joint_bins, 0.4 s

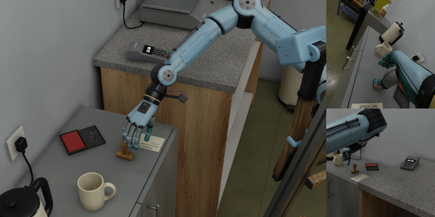R joints -15 67 67 99 -36 21 -42, 456 550 108, -10 18 -98, -49 85 21, 49, tips 15 15 124, 21 79 126, 4 79 125, -12 80 122, -28 82 109. Torso joints 619. Camera -557 971 1103, 71 -35 -61, -44 -90 1

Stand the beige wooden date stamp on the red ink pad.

124 123 116 112 133 120 142 131 128 128 128 128 128 128 128 128 128 128 128 128 128 128 128 128
